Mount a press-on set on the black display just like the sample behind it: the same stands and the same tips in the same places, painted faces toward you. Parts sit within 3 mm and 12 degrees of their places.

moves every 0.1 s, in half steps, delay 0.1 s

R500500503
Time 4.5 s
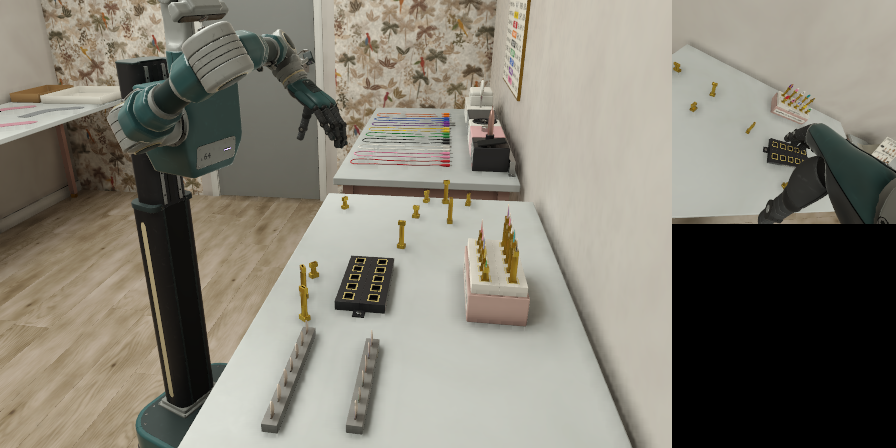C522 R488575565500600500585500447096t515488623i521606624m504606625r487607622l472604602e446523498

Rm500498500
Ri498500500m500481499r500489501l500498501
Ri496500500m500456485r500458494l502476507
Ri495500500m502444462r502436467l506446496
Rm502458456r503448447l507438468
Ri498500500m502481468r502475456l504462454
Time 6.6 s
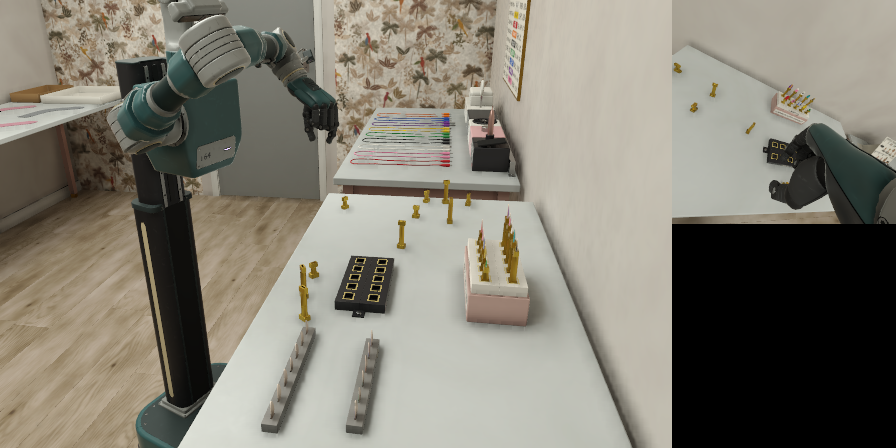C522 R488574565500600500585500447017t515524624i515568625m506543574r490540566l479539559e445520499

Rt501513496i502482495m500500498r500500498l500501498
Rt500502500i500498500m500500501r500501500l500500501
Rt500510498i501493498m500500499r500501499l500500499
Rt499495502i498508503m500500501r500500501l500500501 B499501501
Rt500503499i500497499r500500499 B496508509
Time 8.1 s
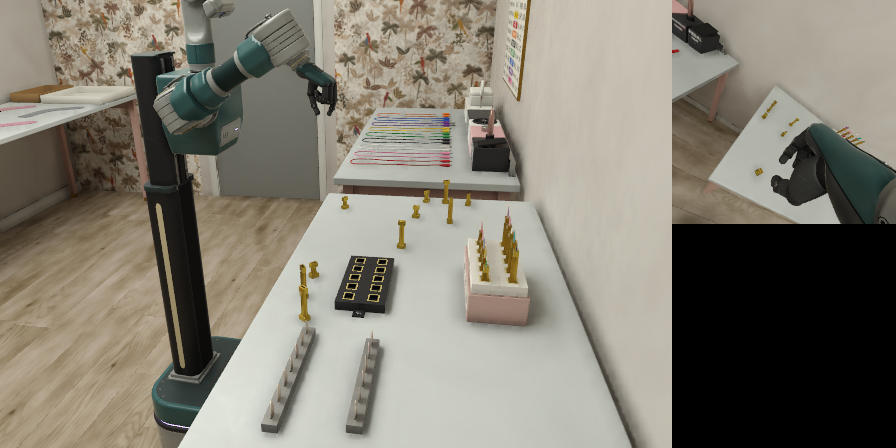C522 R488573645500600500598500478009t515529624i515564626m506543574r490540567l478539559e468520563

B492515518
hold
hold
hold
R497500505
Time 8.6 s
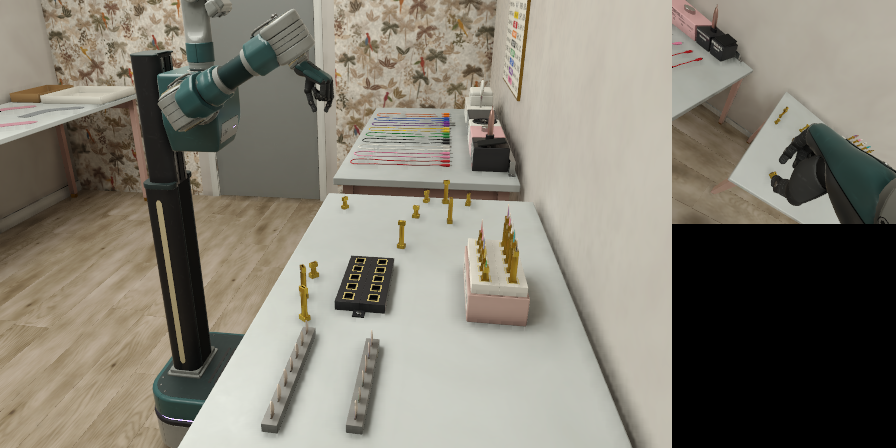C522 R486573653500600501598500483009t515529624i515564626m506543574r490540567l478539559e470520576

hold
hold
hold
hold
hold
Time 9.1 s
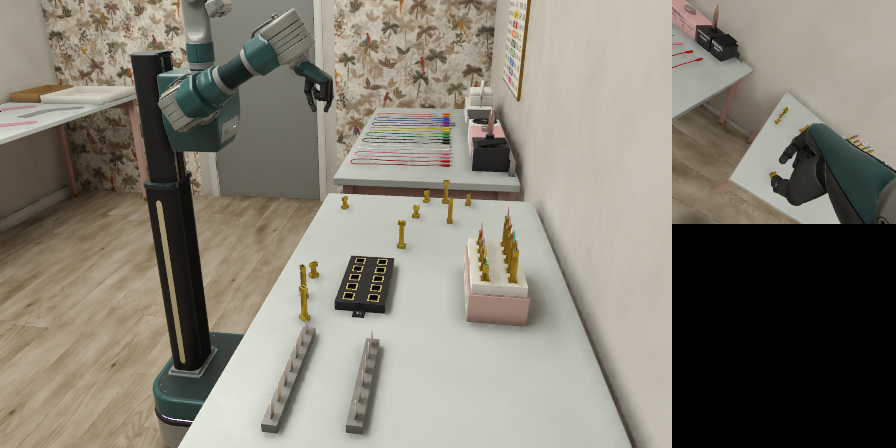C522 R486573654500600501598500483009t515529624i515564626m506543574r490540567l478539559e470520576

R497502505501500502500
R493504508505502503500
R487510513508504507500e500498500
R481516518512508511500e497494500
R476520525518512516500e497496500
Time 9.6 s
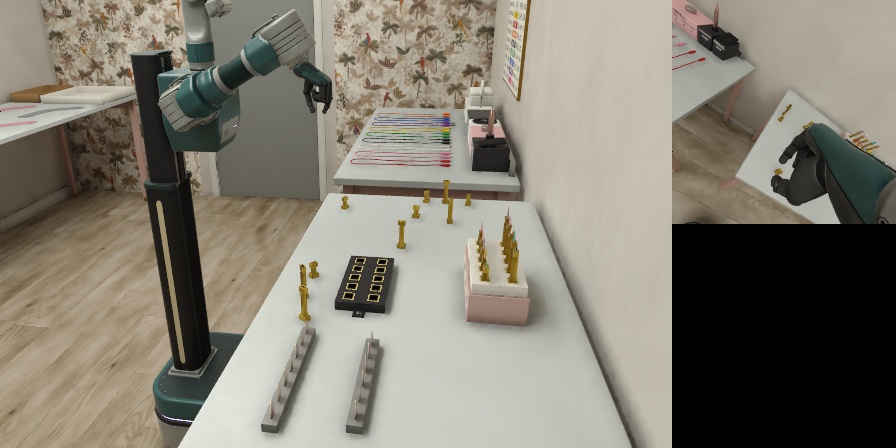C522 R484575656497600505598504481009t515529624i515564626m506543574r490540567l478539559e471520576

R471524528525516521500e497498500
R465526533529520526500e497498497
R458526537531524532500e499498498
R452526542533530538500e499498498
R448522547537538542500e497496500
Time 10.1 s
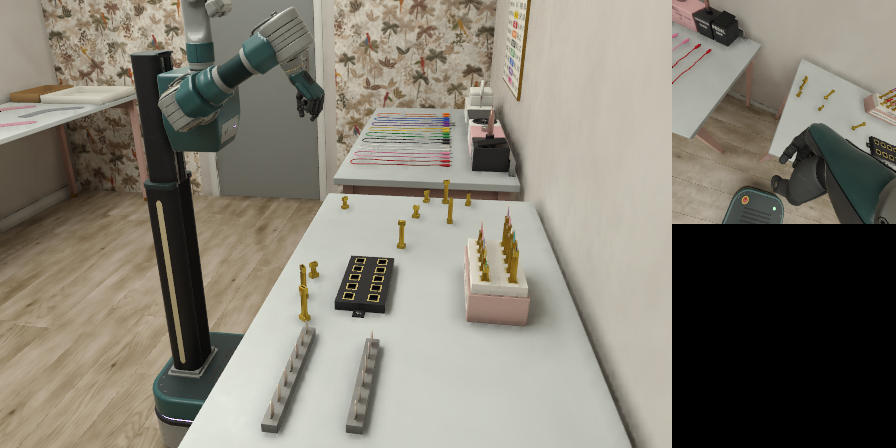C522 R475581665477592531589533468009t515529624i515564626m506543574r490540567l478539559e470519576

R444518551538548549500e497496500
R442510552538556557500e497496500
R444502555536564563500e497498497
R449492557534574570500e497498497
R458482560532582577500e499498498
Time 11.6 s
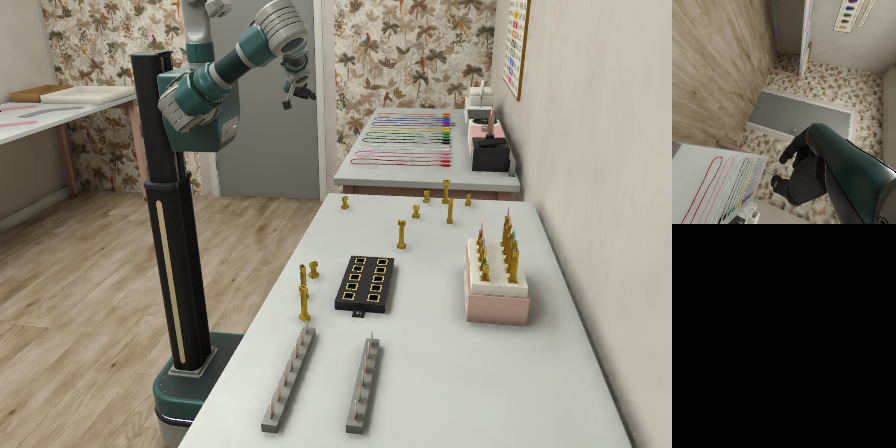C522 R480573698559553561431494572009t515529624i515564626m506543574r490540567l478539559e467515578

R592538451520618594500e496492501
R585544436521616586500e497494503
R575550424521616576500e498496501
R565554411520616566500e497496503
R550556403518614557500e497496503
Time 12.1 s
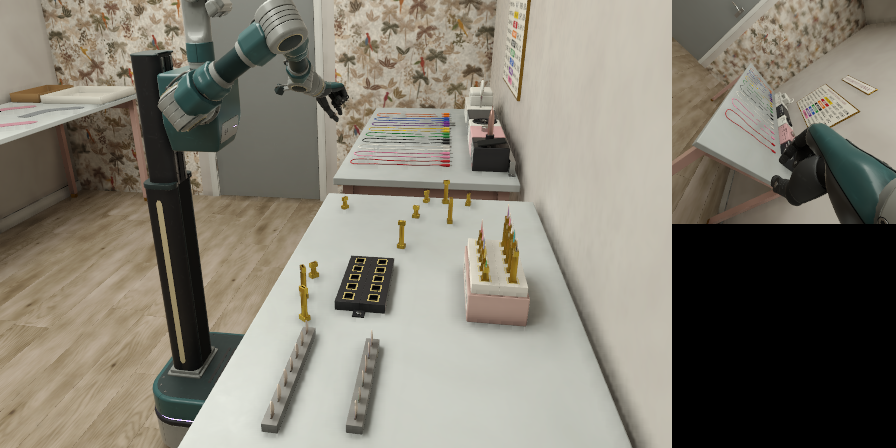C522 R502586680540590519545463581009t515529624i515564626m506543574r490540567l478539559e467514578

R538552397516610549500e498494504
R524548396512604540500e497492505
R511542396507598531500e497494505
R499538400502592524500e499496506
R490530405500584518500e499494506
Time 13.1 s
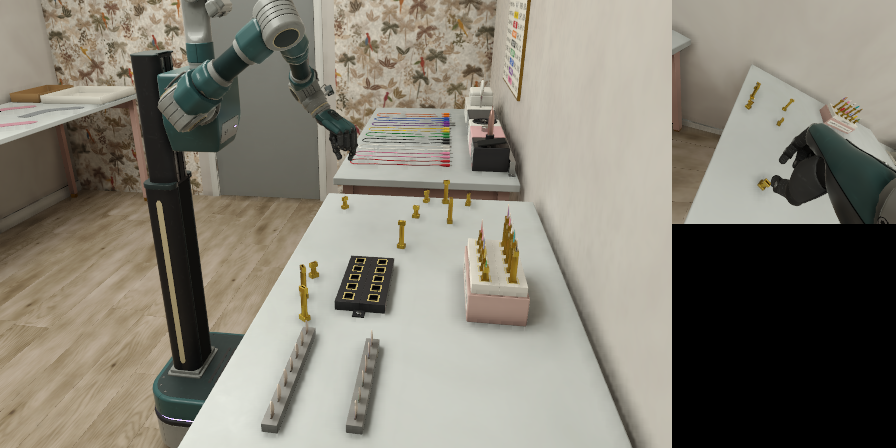C522 R503604631507600500583494445009t515529624i515564626m506543574r490540567l478539559e465512578

R484502471494526502500
R489500483496516501500
R494500492497508500500
hold
hold
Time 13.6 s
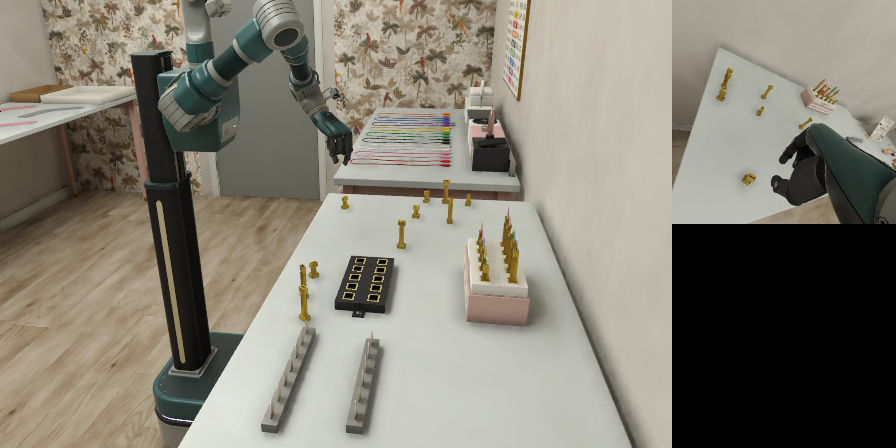C522 R501605624505600495572493431009t515529624i515564626m506543574r490540567l478539559e465512578

hold
R501512504e515522493
R504528502498502501500e528546487
R506554501497504500500e544574487
R507572499e548594487
R504574502499502498500e544600485
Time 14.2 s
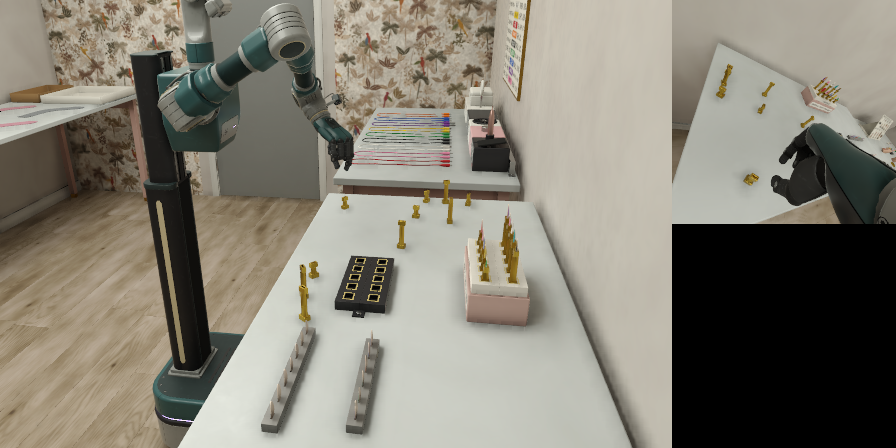C522 R502610624505600494571492430009t515529624i515564626m506543574r490540567l478539559e471520577

R501564502e533594484
R500546503499502498500e523572487
R498532501e512546490
R498516501e505522493
hold
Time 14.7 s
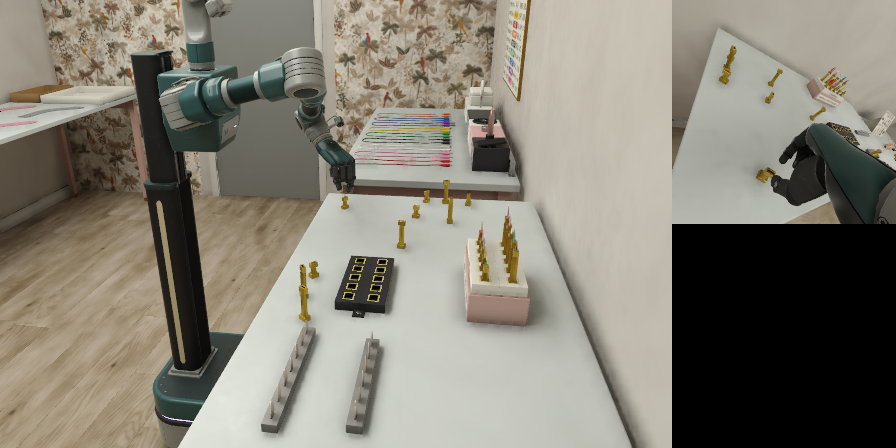C522 R503625624505600493570491429009t515529624i515564626m506543574r490540567l478539559e479541574

hold
hold
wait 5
R500512503t500505500i501494500
R503526503500498500500e506532495
R503528503i501494500e507542492
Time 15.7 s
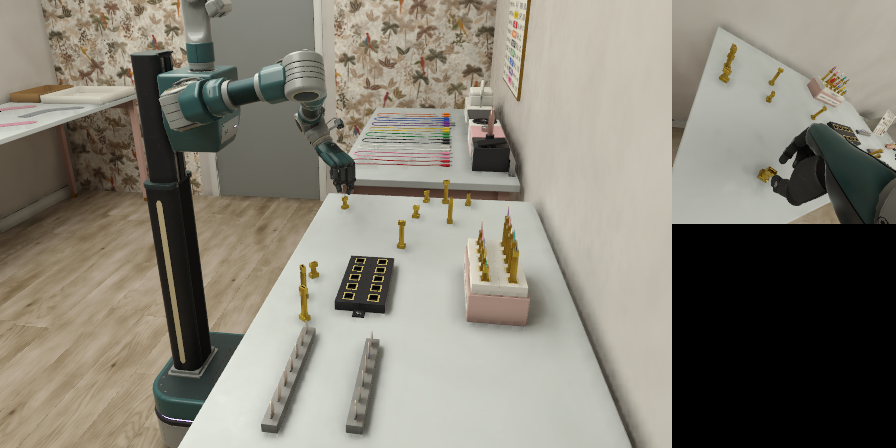C522 R503627624506600493570491429008t515530624i515563626m506543574r490540567l478539559e479542574

R500522503t500504500i501494500e504538486
R497512503t500504500i500494500
R497506503i500494499
Rt500502499r500500499
Ri501496498m500500498r500500498l501500499
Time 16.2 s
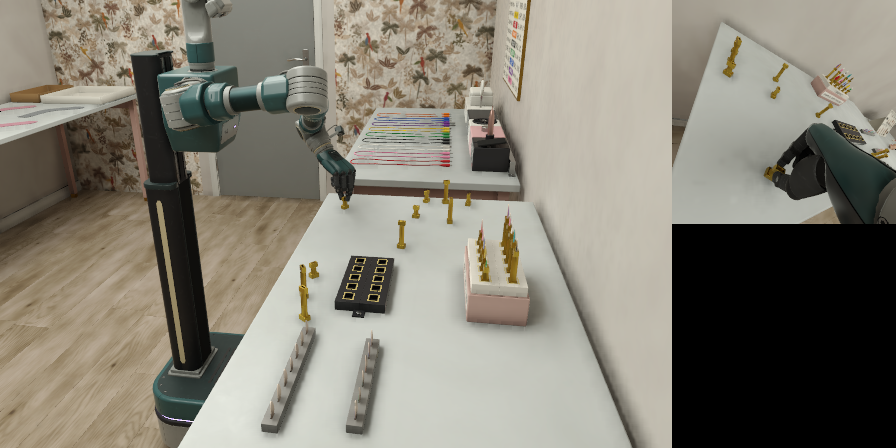C522 R504632624506600493571491430000t515535625i516556627m506543574r490540567l478539559e480549572

Rr500500497l501500498
Rm500500497r500500497
R499498498
R500486484500498500500
R501474463500494500500
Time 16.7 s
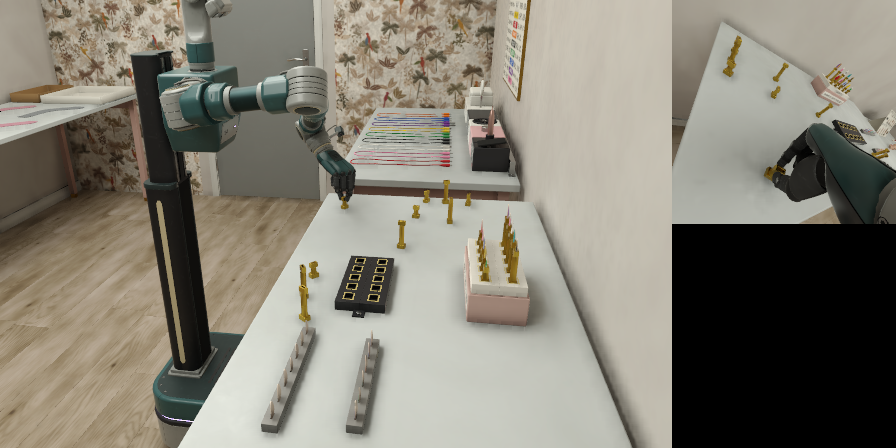C522 R503632624505600493571491430000t515534624i516555626m506543571r490540563l479539557e480549572

R503474428502488499500
R504484397500482500500e436470392
R504490378500480500500e416472380
R504490375500480500500e397496373
R504488375500480500500e375526365
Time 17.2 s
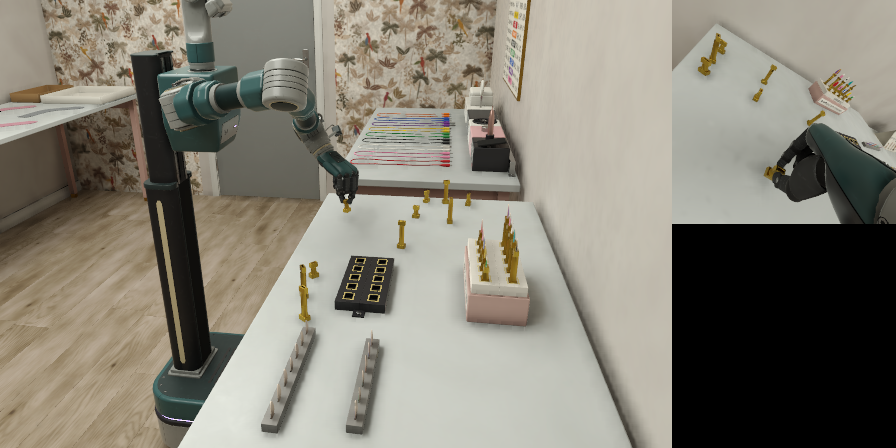C522 R505627603506600494579492439000t515534624i516555626m506543571r490540563l479539557e467543550

R504490375500480500500e359546375
R506490374499480498500e350552395
R506490374499480498500e353540421
R506488374499478498500e362532444
R506488374499478498500e373532461
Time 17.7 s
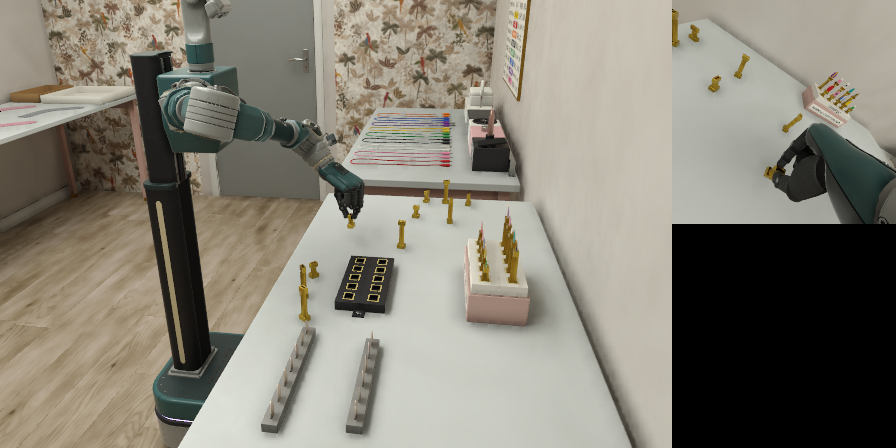C522 R507625569506600496589492454000t515534624i516555626m506543571r490540563l479539557e431552521

R506490374500480500500
R506492377500482500500
R507492391499482498500
R505498411497486500500
R500510443497490500500
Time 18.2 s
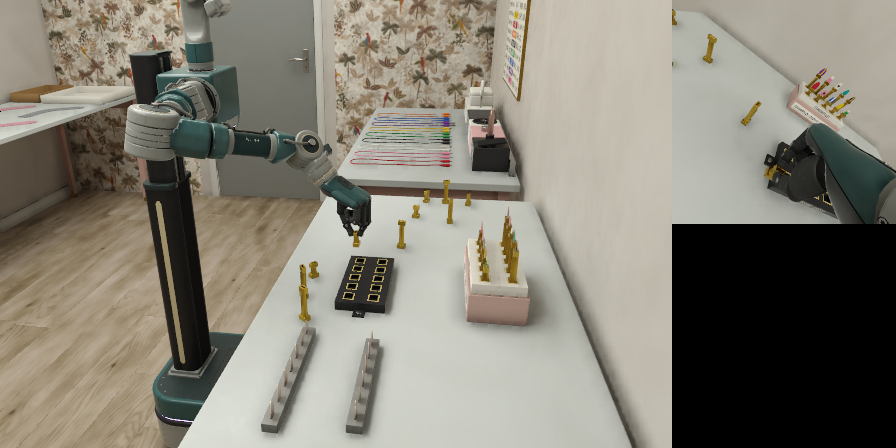C522 R508623536507600498595493471000t515534624i516555626m506543571r490540563l479539557e406558515

R499520473
R498516491
hold
hold
hold
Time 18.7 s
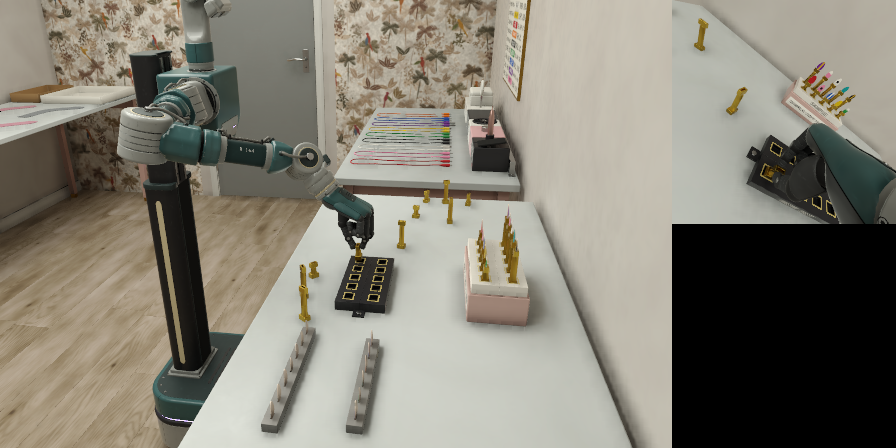C522 R509626528507600497597492476000t515534624i516555626m506543571r490540563l479539557e404560514

hold
R501500502500500503500
R507500502499502506500
R510502502499502508500i500498499l500500499
R505502503
hold
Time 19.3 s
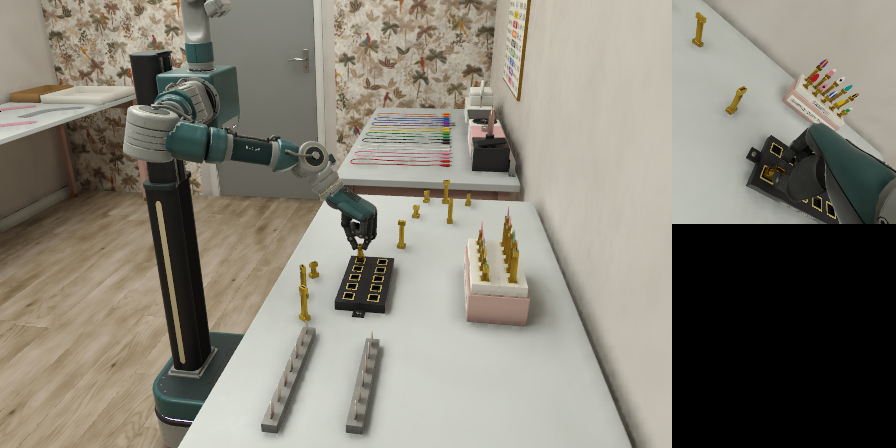C522 R510626528503600497597496475000t515534624i516555626m506543571r490540563l479540557e407559515

R497500503
R498502504
R500504503498500501500
R500506503
R498506501
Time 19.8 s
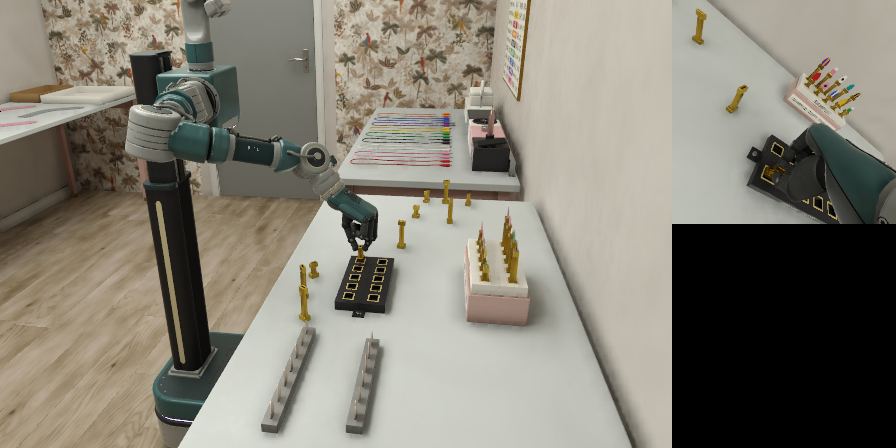C522 R510627528502600496597497475000t515534624i516555625m506543571r490540563l479539556e408558515

R497504503
R498504501
R500504503
R500504503
R498504504
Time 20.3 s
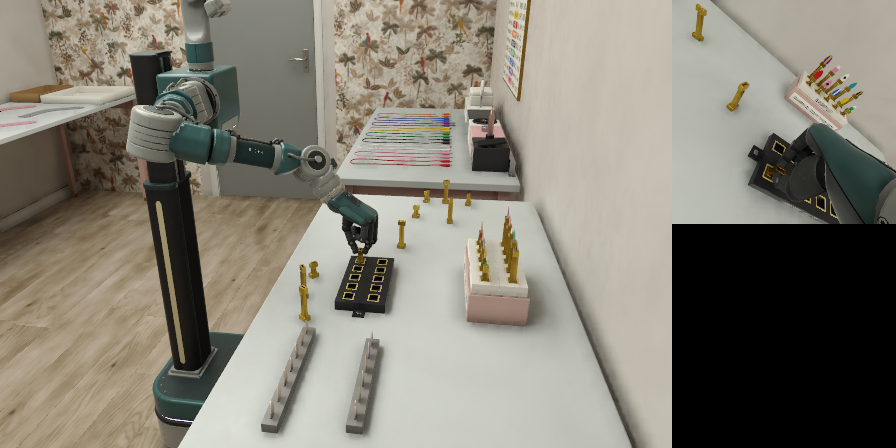C522 R510629528502600496597497475000t515534624i516555625m506543571r490540563l479539556e408559515

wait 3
Rt500502500i500499500
R498498501t500499500i500499500
R498496501i500501500
Rt500498500i500502500
R500496503t500498500i500503500
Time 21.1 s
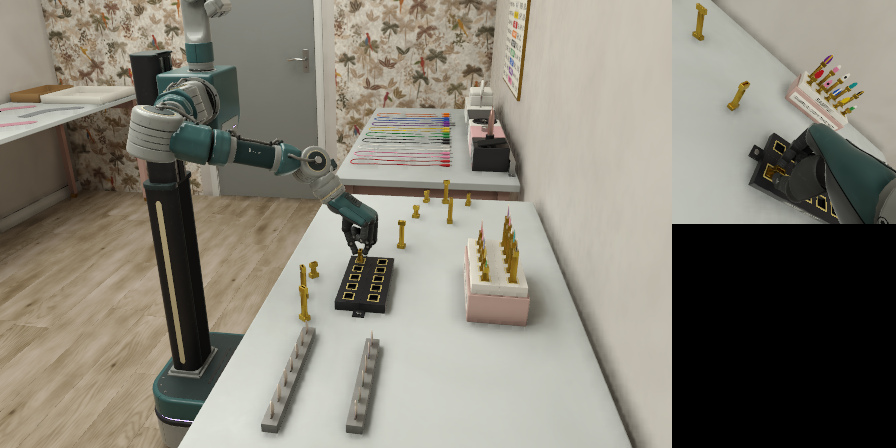C522 R510629528502600496597497475002t515533624i516556626m506543571r490540563l479539556e408559515

R497492503t500497500i499503500
R490476500502506499500t500496500i499507500m500500501r500500501l500500501
R476464496500516497500t500498500m500500502r500500502l500500502
R451468488499534496500m500500502
R431482481499550496500m500500502r500500502l500500502
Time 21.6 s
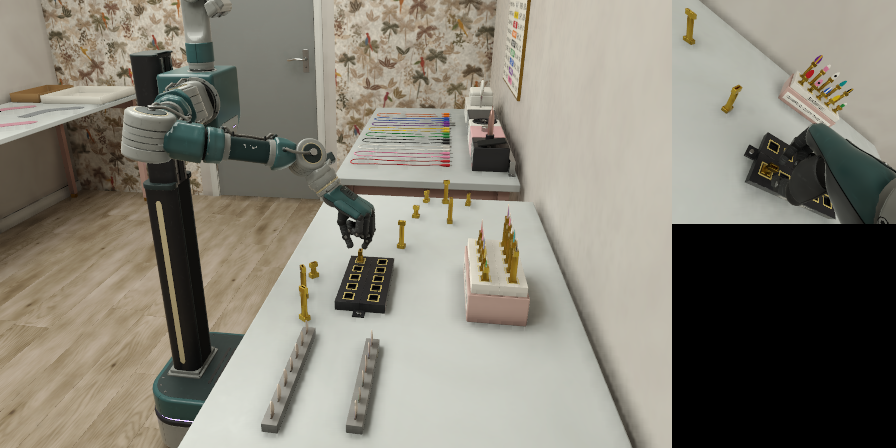C522 R507624527503600496594496467009t514529624i515563625m506543572r490540564l478539558e405559515

R419490476499560496500
R419496476499562496500m500500501
R427498480499556496500
R438504484497546497500
R458516490499530498500
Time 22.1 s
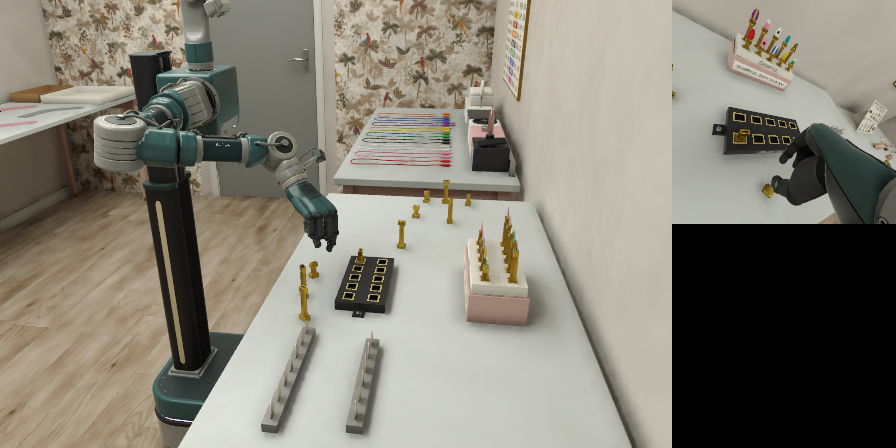C522 R487623520506600494566492425010t515529624i515564626m506543574r490540566l478539559e391563515

R479524496500516500500
R490516500
hold
hold
R500498503
hold
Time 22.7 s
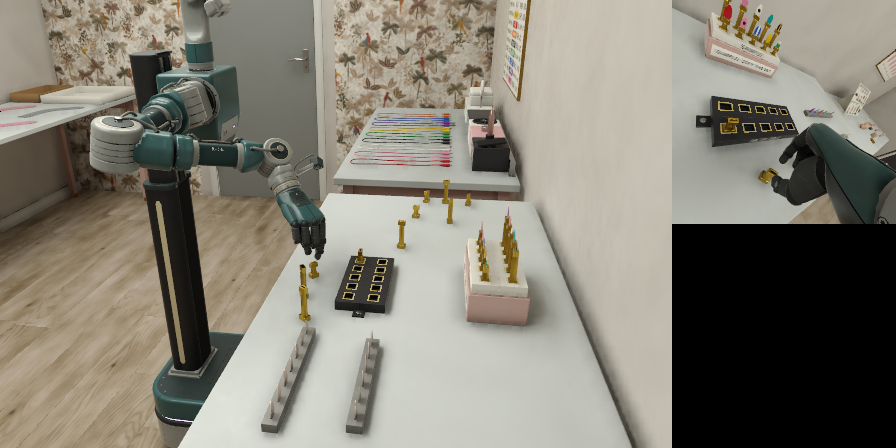C522 R483626519505600493558492419010t515529624i515564626m506543574r490540566l478539559e389564515

hold
hold
R498514501t500505500i500495500
R498528501501498502500
R498528501i500494500
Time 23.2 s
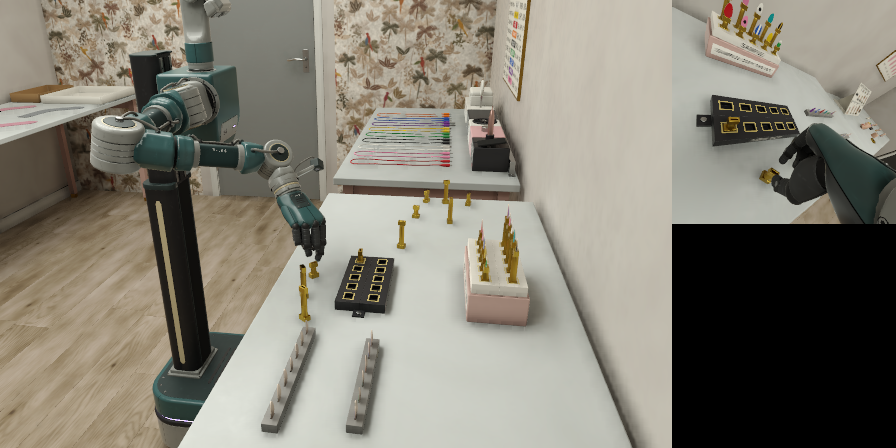C522 R483628519505600493558492419007t515531624i515562626m506543574r490540566l478539559e389564515

R497522503t501504500i501494500
R497514503t501504500i501494500
Rt500504500i501494500
R500502503t500502499i501496498
Rm500500498r500500499l501500499
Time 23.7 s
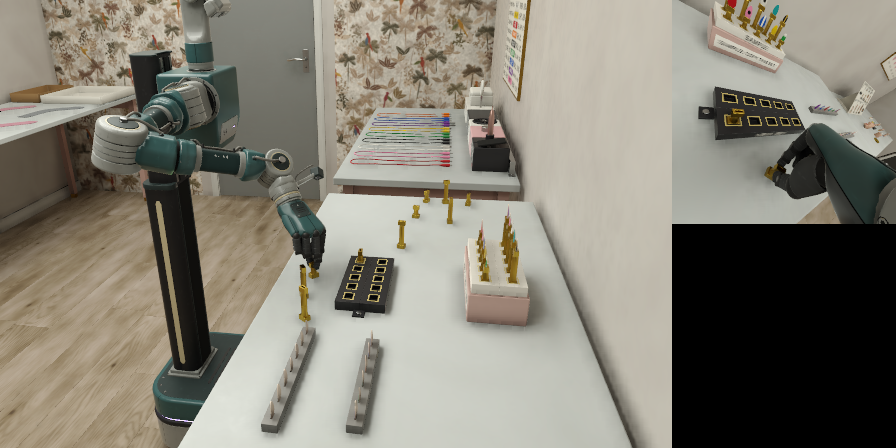C522 R483632519505600494558492419000t515536625i516557627m506543574r490540566l478539559e391564515

Rr500500498l501500498
Rm500500497
R500496503
R508480501500492500500r500501498l500500499
R523464500500480500500
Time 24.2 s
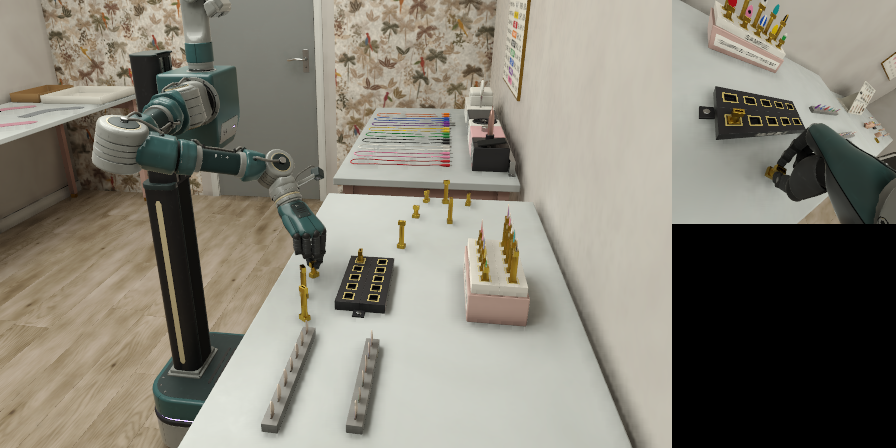C522 R484632519504600494559493419000t515535624i517556625m506544571r490540564l479539557e391564515

R543460499498464501500
R561464499500450503500
R571470499500442503500
R571474499501440502500
R561482499500446500500
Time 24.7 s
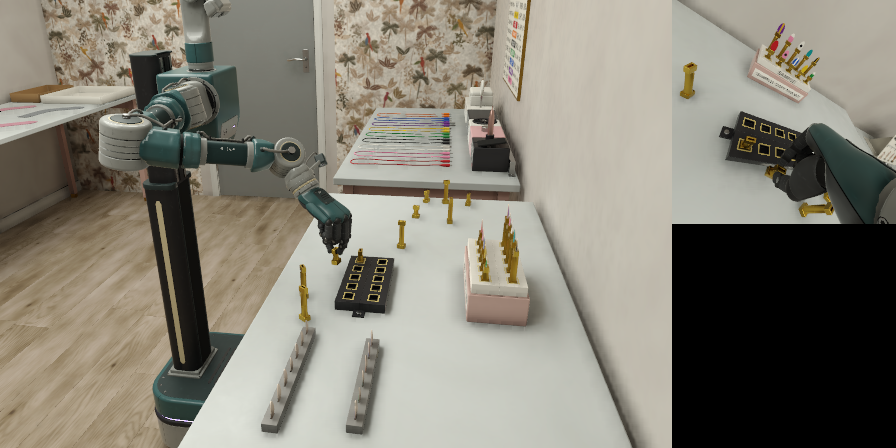C522 R498624518504600496586495449000t515535624i517556625m506544571r490541562l479539557e394563515

R551494500500458500500
R531512500500472500500
R514524501500486500500e518494500
R501518502
hold
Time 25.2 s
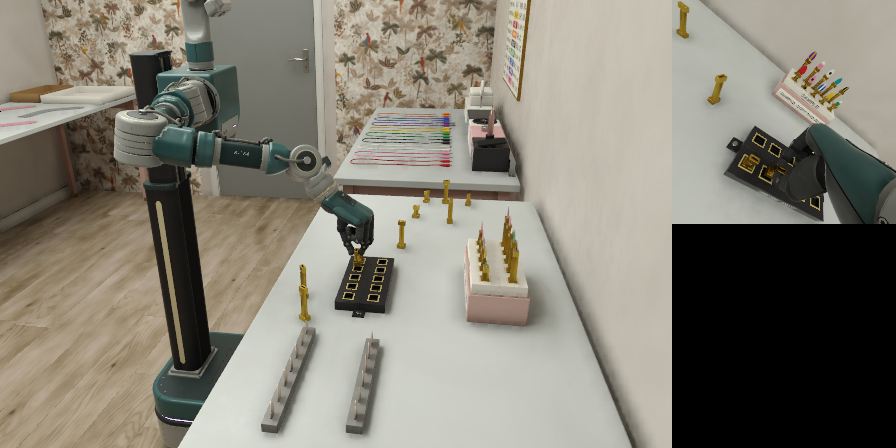C522 R508625518504600497597496475000t515535624i517556625m506544571r490541562l479539557e401561514

R498500504499500498500
Rt502503500i500498500m500500499
hold
hold
hold
